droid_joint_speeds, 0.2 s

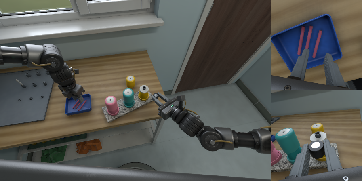R joints 40 41 -98 119 39 -29 -143, 490 -76 138, 76 61 -23, 63 -78 0, 27. L joints 91 44 -121 102 -61 -5 129, 485 345 77, 0 0 -100, -30 -95 0, 30. Torso joints 785. Base. Camera 123 5 691, 58 4 -81, 6 -100 0

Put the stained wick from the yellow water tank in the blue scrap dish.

[0.00, 0.00, 0.00, 0.00, 0.00, 0.00, 0.00, 1.00, 0.02, 0.01, 0.01, 0.02, -0.02, 0.01, 0.01, 0.73, 0.000, 0.000, 0.000, 0.00]
